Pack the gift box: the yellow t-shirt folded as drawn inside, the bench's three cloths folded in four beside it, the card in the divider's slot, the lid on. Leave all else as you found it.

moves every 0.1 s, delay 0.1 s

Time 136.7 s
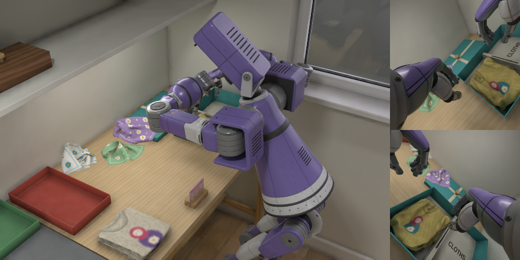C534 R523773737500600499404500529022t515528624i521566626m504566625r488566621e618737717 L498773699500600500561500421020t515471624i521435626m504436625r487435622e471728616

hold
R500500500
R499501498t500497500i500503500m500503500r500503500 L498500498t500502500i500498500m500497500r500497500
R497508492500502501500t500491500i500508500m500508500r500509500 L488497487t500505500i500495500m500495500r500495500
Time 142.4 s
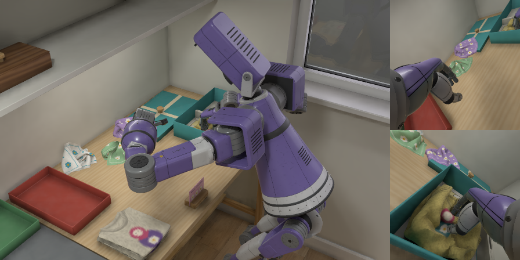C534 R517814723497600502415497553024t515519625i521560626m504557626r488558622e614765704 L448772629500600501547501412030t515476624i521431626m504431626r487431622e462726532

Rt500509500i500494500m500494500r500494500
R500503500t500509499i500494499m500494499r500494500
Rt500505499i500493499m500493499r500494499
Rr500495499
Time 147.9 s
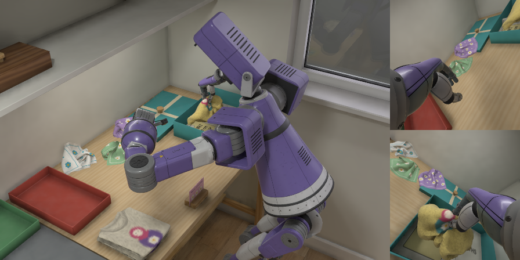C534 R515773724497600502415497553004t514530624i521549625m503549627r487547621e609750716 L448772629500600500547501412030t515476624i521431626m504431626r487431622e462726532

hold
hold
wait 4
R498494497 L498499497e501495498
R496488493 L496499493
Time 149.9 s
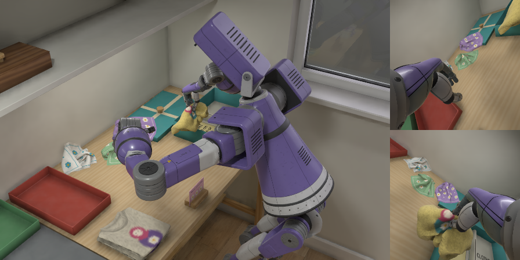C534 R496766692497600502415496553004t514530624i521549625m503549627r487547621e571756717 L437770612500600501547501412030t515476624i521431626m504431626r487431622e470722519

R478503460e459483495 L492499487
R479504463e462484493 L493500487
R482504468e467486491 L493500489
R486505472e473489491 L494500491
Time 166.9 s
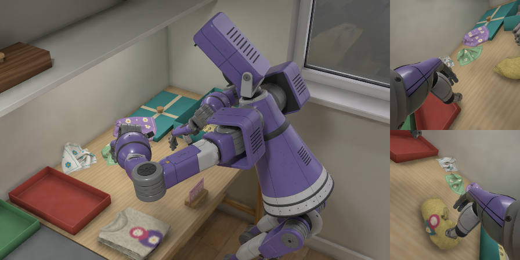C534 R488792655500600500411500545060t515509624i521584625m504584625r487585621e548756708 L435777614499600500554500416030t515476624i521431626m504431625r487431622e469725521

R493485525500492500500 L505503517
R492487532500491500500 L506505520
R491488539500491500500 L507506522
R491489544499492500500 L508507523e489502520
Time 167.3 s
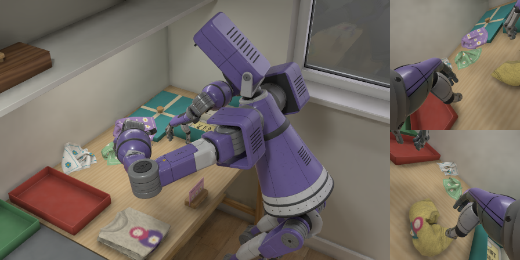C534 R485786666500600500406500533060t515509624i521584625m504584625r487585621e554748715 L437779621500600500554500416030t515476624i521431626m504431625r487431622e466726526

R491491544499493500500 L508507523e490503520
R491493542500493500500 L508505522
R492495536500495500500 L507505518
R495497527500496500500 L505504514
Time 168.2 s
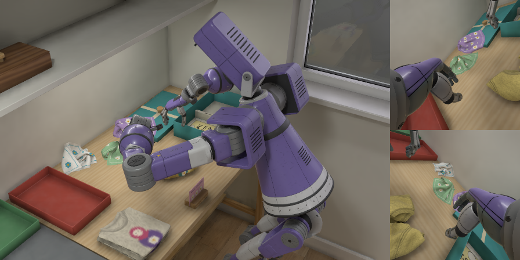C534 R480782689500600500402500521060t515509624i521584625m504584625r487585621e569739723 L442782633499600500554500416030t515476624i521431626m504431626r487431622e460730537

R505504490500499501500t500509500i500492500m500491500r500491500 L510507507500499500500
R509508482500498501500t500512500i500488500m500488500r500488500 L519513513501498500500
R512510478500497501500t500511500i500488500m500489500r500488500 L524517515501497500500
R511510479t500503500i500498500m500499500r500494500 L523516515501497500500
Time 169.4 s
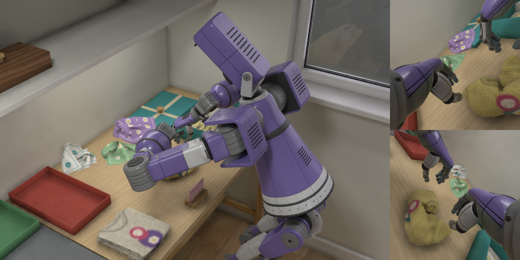C534 R489794672498600500401498512019t516532622i521565624m504567624r487570621e570748720 L460798646498600502562502422030t515476624i521431626m504431626r487431622e459743552

R504520492 L507520505
R503522493 L506520504
R503522494 L505520503
R502519495e501507496 L503516503e502506504
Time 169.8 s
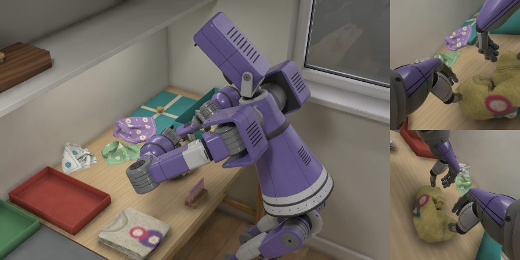C534 R491802668497600500401497511029t515525624i521569625m504569625r487570621e571753718 L463806648498600502564503424030t515476624i521431626m504431626r487431622e460749556

R501517498 L501513502
R500515500 L500509501
R500513500 L501508499
R500510500 L500507500
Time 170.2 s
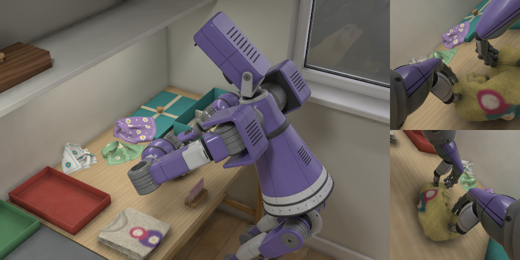C534 R491810666497600500401497511030t515524624i521569625m504569625r487570621e571756717 L464813649498600502564503424030t515476624i521431626m504431626r487431622e461751557

R500509500 L500507500
R500508500 L500505500
R500507500t500500501 L500505499
R500505500
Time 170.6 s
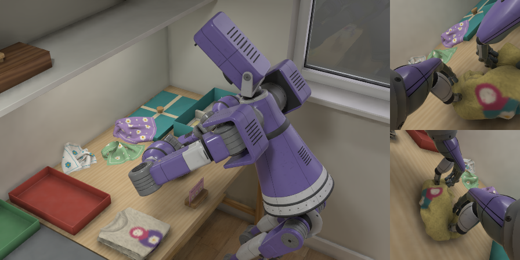C534 R491814666497600500401497511030t515524624i521569625m504569625r487570621e572758716 L464815649498600502564503423030t515476624i521431626m504431625r487431622e462752557

L500505499
R500503501
L499505500t501500501
hold
Rt500499500
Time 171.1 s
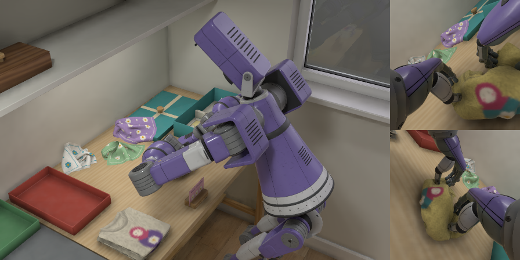C534 R491815666497600500401497511029t515525625i521569625m504569625r487570621e572758715 L464815649498600502564502423030t514476624i521431626m504431625r487431622e462752557

R499504500500500495500 L499504500496500497500
R498504500499500491500t501498500 L499504500493500495500
L498504500495500496500
hold
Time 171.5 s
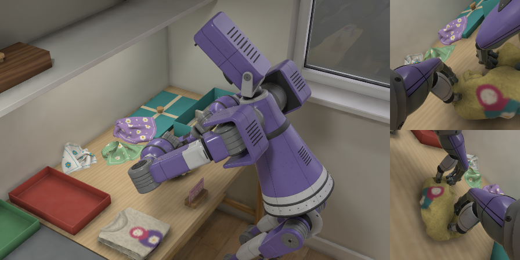C534 R491815666504600500401504511029t515525624i521569625m504569625r487570621e569758715 L464815649502600497564496423030t515475625i521431626m504431625r487430622e461751559

R501502500500500499500 Lt501501500
Rm500501500
L500503500t501501500
Rt500501500i500498500m500498500r500498500 Lt501496500i500504500m500503500r500503500
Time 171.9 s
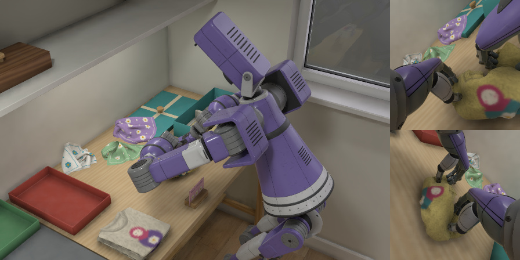C534 R491816666506600499401506511029t515525624i521569625m504569625r487570621e568757715 L464815649504600496564494423030t515476625i521431626m504431625r487431622e461751560

Rt500504500i500495500m500496500r500496500 Lt500494500i500506500m500505500r500505500
Rr500495500 Li500506500m500505500r500505500
Rt500504500i500495500m500496500r500495500 Lt500494500i500506500m500505500r500505500
Rt500504500i500495500m500496500r500495500 Lt500494500i500506500m500505500r500505500
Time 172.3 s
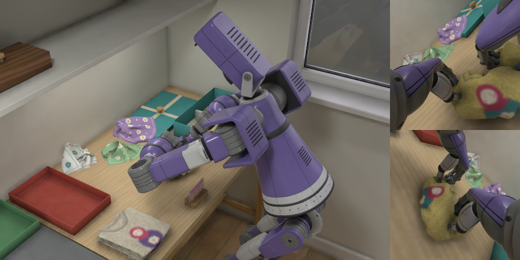C534 R491815666506600499401506511024t515526624i521565625m504565625r487565621e568757715 L464815649504600496564494423022t515473625i521436626m504436625r487435622e461751560

Rt500505500i500495500m500496500r500495500 Lt500493500i500507500m500505500r500505500
Ri500494500m500496500r500495500 Lt501498499i500507499m500506499r500505500
Rt501506500i500494500m500496501r500495500 Li500508499m500506500r500505500
Rt501507500i500494500m500496501r500495500 Li500507499m500505500r500506500
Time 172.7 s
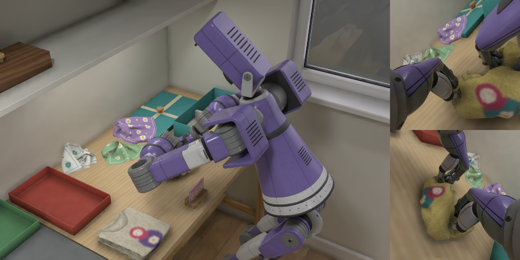C534 R491815666506600499401506511017t514528625i521560626m504560625r487559621e568757715 L464815649504600496564494423014t514471625i521443626m504442625r487442622e461751560

Rt501502499i500493499m500495500r500495500 Li500506499m500505500r500506500
Ri500492499m500494499r500495500 Li500506499m500505500r500506500
Ri500493499m500494500r500495500 Li500506499m500505500r500506500
Ri500493499m500495500r500495500 Lm500505500r500505500
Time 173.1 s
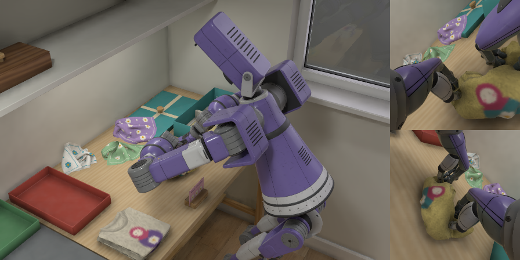C534 R491815666506600499401506511011t515528625i521553626m504554625r487553622e568757715 L464815649504600496564494423009t514472625i522449626m504449626r487449622e461751560

Ri500494498m500495500r500495500 Lt501490498i499505498m500502499
Ri500496499 Lt502477493i498511495m501505496
Rt501515497i499492497m500496498 Lt504466487i498517492m501508495
Rt503528491i498487494m501493496 Lt505467486i498518491
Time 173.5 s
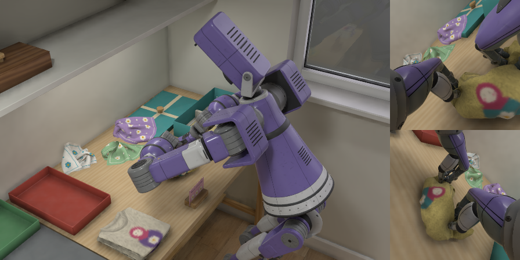C534 R491815666506600499401506511007t515527624i521548625m504550626r487548622e568757715 L464815649504600496564494423000t514467624i521451625m504452624r487453622e461751560

Rt504536486i497481491m501491495
Rm501490495 Li499520490m501508495
Lt505469486i498520490m501509495
Rt504535485i497481490m501489494
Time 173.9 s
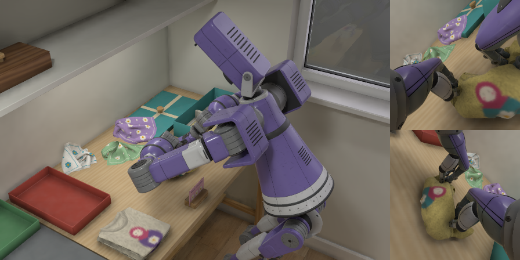C534 R491815666506600499401506511003t514531624i521548625m504549626r487548622e568757715 L464815649503600496564495423000t514465624i521451625m506452625r487453622e461751560

Rm501488494
hold
hold
Lm497510495
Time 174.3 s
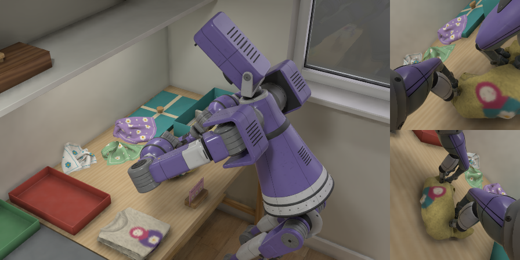C534 R491815666506600499401506511002t514532624i522549625m502549626r487548622e568757715 L464815649503600496564495423000t515466624i521451625m508452625r487453622e461751560

hold
R500501501500500501500 L500500499
R500499501 L500498499
R500496501500501502500 L500496499501500501500
R500493501 L499493499
R500490501501501502500 L499490498502500501500
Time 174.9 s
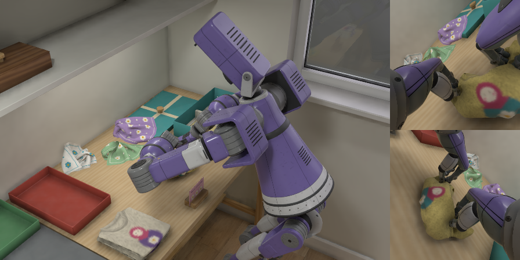C534 R491815666505600499401505511002t514532624i522549625m502549626r487548622e569757715 L464815649503600496564495423000t514466624i521451625m507452625r487453622e461751559

R499489502501501503500 L498488498502500502500
R499488502500501503500e501494504 L498488498502500502500e497493495
R500487502500502502500 L498487498
R499486502500502502500 L498486498502499501500
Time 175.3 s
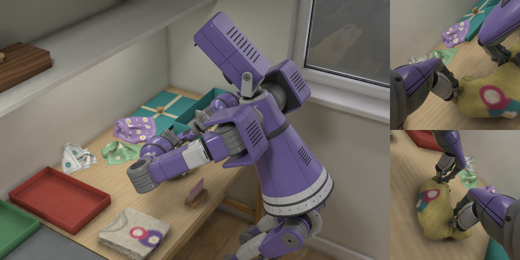C534 R491810667501600500401501513002t514532624i522549625m502549626r487547622e570756717 L463810648501600499564499423000t514465624i521451625m507452625r487453622e460749557

R498486503501502503500 L497485497502499502500
R498485504501503503500 L497485497502498502500
R498484505501504503500 L497484497502498502500
R497483506501504503500 L496483496503498503500
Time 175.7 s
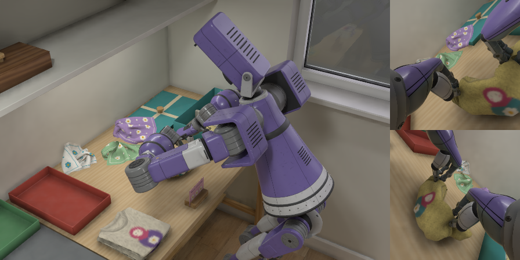C534 R490805668498600500401498515002t514532624i522549625m502549626r487547622e570754718 L462805648499600501565502424000t514465624i521451625m507452625r487453622e459747555

R496482507501503504500 L495481496503498503500
R495480508501503504500 L495480496503498502500
R495480508501503503500 L495480495502498502500e498489493
R494479509501504503500 L494480495502498502500e498488493
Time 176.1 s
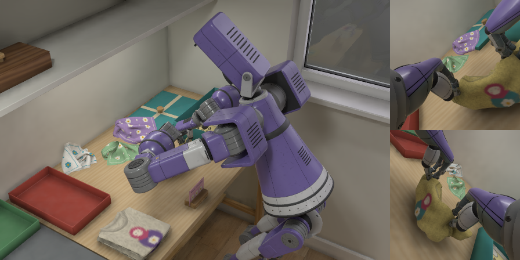C534 R488797671492600502403492521002t514532624i522549625m502549626r487547622e570752719 L460796646495600506567508427000t514465624i521451625m507451625r487453622e459744552

R493478510500504503500 L493478495502498503500e498489492
R493477511500504503500 L494478494502498502500e499490492
R493477511501503504500 L494477494503498502500e500491491
R493478511501503504500 L493478494502498502500e500490492
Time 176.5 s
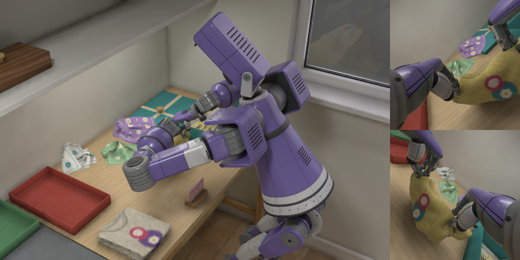C534 R486787675488599503404488526002t514532624i522549625m502549626r487547622e569748720 L458787644491599509569512429000t514465624i521451625m507451625r487453622e458739549

R493479511501503503500 L493479495502498502500e499490493
R494483509501502502500t505534485 L494483496
R496488506501502501500 L496489497501499501500
R498493503500501501500 L498493498
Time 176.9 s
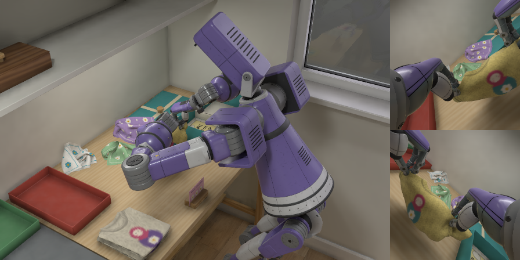C534 R483779679484599505406483530002t514532624i522549625m502549626r487547622e569745721 L455779642488599511571516431000t514465624i521451625m507451626r487453622e458736546

hold
hold
hold
hold
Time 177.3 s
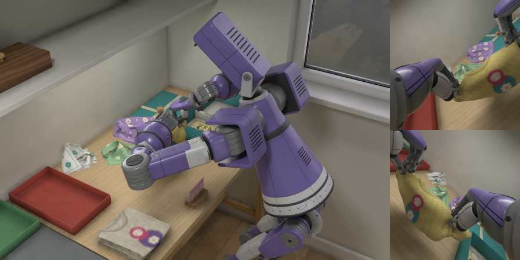C534 R482777680483598505406482531002t514533624i522549625m502549626r487547622e569744722 L454777641488599512571517431000t514465624i521451625m507451626r487453622e458735545

hold
hold
hold
hold
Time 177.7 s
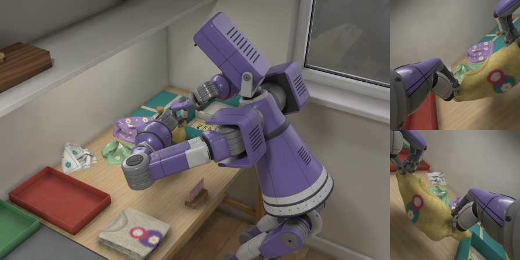C534 R482777680483598505406482531002t514533624i522549625m502549626r487547622e569744722 L454777641488599512571517431000t514465624i521451625m507451626r487453622e458735545

hold
hold
hold
hold
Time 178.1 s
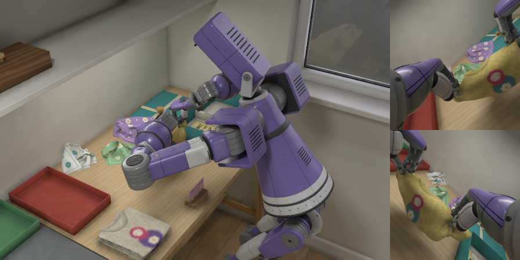C534 R482777680483598505406482531002t514533624i522549625m502549626r487547622e569744722 L454777641488599512571517431000t514465624i521451625m507451626r487453622e458735545

hold
hold
R497494501501501502500e499495502 L497494500502500502500
R494487502502501505500 L494487500504499504500
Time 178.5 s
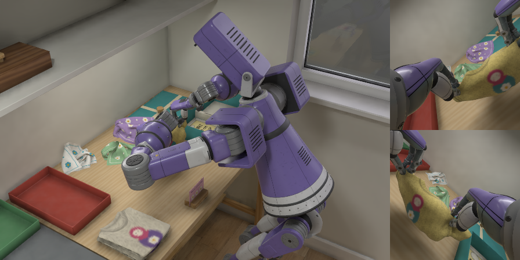C534 R482777680483598505406482531002t514533624i522549625m502549626r487547622e569744722 L454777641488599512571517431000t514465624i521451625m507451626r487453622e458735545

R492479503503501507500 L490479500505499506500
R490475504504502509500 L488475500506499507500
R488471505504502510500 L487472500507499508500
R487470505504502510500 L486471499508498509500
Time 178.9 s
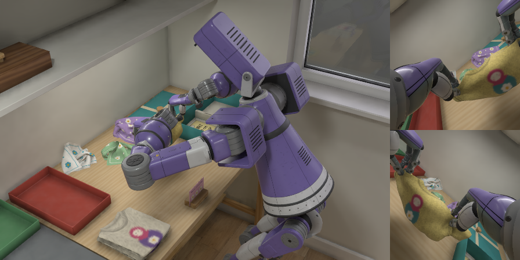C534 R479771681476597509408475531002t514533624i522549625m502549626r487547622e567742722 L451771642481597517570525433000t514465624i521451625m507451626r487453622e459733543

R487470505504502511500 L485469499508498509500
R487470504504502511500e493493500 L485469500508499509500e501491492
R487470505505502511500e492492500 L485469500508499509500e502490492
R487470505505502511500e492494500 L486470500508499509500
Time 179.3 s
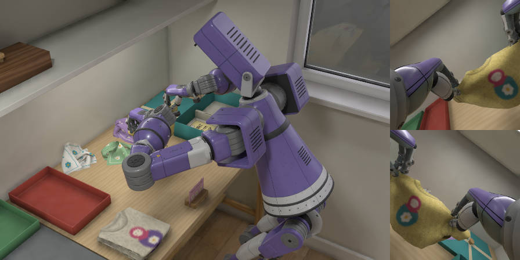C534 R472757683460590515415457532001t514533624i522549625m502549627r487547622e564740722 L444756642468590528567543439000t515465624i521451625m507451626r487453622e459730539

R487471505504503511500e492496499 L485470499508498509500t504469486
R488471505504503511500e492496499 L485471499508498509500
R488472505504502510500e493495499 L486472500507499508500
R489476505504502509500e494496500 L488476500506499507500
